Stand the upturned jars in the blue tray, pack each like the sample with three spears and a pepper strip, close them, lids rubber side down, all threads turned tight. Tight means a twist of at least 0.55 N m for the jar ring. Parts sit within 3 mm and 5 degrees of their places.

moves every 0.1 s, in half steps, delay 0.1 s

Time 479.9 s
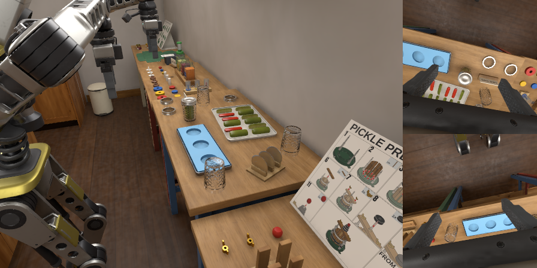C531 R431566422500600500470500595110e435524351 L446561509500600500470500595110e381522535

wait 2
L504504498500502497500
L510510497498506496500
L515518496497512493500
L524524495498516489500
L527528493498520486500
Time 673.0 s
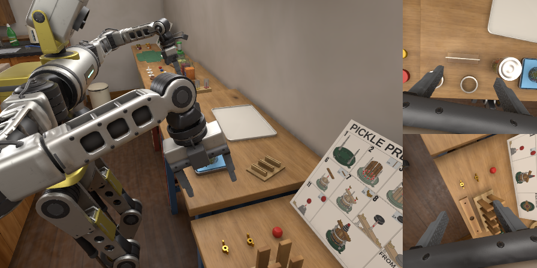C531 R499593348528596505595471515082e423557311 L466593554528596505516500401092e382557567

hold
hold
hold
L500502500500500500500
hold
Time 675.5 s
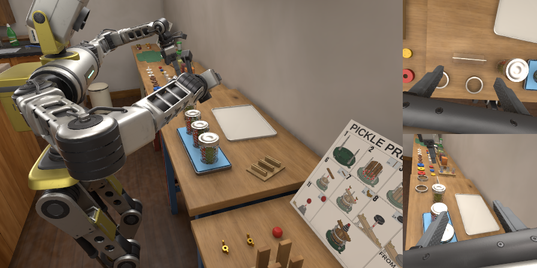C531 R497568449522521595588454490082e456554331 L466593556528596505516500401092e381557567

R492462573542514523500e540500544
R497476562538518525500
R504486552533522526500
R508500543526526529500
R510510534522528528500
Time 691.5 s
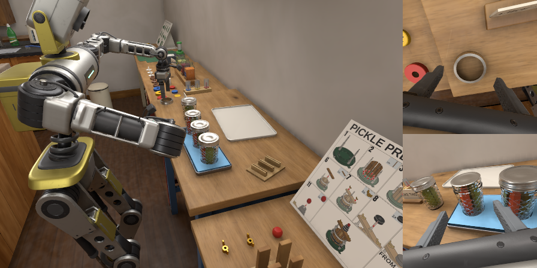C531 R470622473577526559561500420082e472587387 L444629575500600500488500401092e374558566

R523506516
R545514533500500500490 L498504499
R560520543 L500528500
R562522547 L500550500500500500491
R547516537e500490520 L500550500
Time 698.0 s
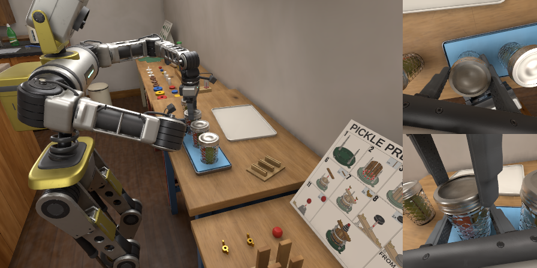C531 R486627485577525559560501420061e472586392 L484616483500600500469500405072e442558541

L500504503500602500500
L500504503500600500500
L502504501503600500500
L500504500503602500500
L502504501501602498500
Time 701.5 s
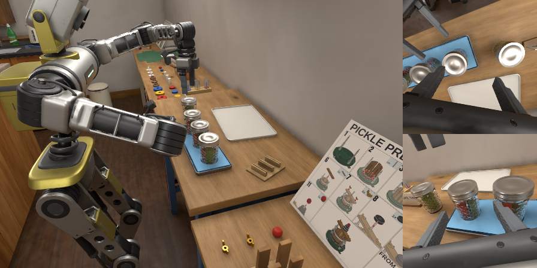C531 R472617469577526558560500420082e473584384 L480592495500600500526500597087e434548548

R502492497
hold
hold
hold
hold
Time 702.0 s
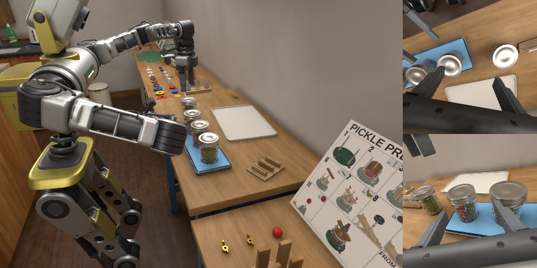C531 R472615468577526558560500420082e474582382 L479592497500600500526500597087e431548550

hold
hold
hold
hold
hold
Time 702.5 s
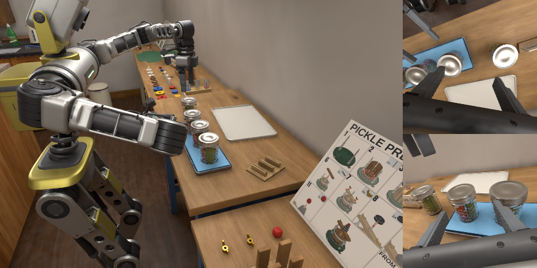C531 R472615468577526558560500420082e474582382 L479592497500600500526500597087e431548550

hold
hold
hold
hold
hold
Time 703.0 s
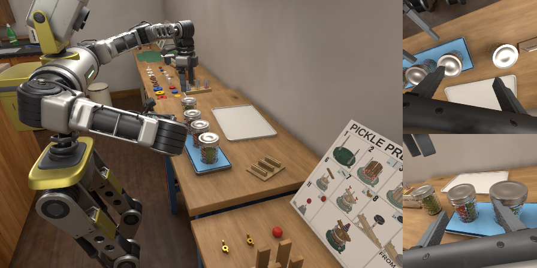C531 R472615468577526558560500420082e474582382 L479592497500600500526500597087e431548550

done
